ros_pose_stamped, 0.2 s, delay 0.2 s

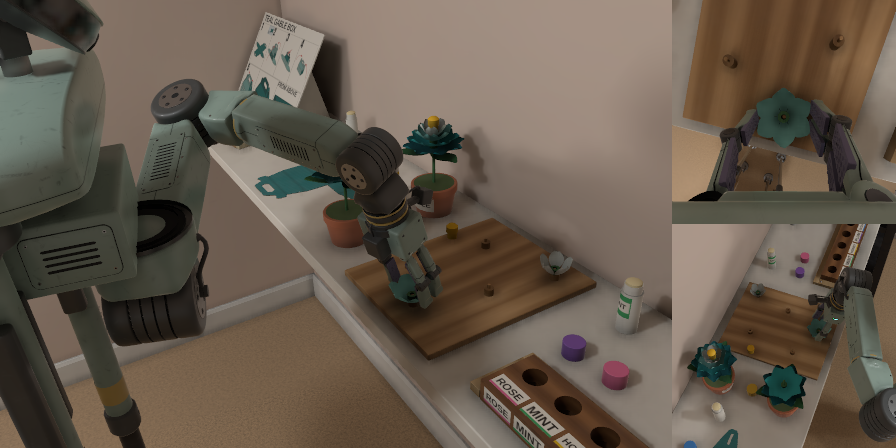R 595 77 57, 26 13 -96, 45 -89 1, 65. Camera 316 -689 633, 19 85 -49, 96 -26 -9
pose: {position: {x: 0.5950, y: 0.0773, z: 0.0567}, orientation: {x: -0.962, y: -0.231, z: -0.144, w: 0.031}}
gripper: {position: 0.0648}

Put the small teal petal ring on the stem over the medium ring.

pose: {position: {x: 0.5948, y: 0.0823, z: 0.0789}, orientation: {x: -0.961, y: -0.235, z: -0.143, w: 0.032}}
gripper: {position: 0.0625}
